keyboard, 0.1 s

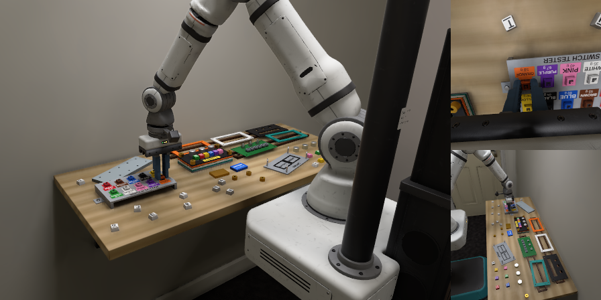R -168 460 940, 0 100 1, -79 0 -61, 14. Camera 498, 1 37 93, 100 -3 0

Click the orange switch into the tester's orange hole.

> f2 x14
